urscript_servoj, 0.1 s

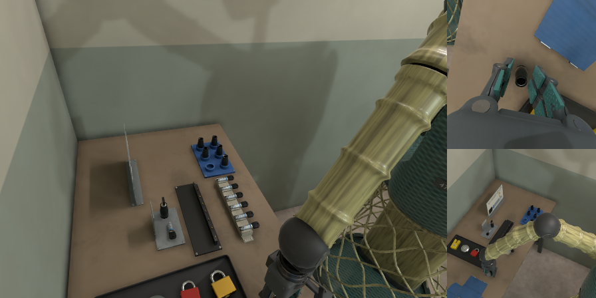R joints 137 -14 3 100 13 -36 93, 753 -81 37, 0 0 -100, 100 -3 0, 40. Torso joints 543. Base. Camera 1059 39 676, -51 -60 -61, -80 59 9
servoj([2.3919, -0.2379, 0.0589, 1.7517, 0.2302, -0.6324, 1.6192])
rq_move(164)
set_torso([0.543])
set_base([0.000, 0.000, 0.0000])

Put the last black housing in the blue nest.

servoj([2.3936, -0.2376, 0.0592, 1.7535, 0.2302, -0.6325, 1.6190])
rq_move(255)
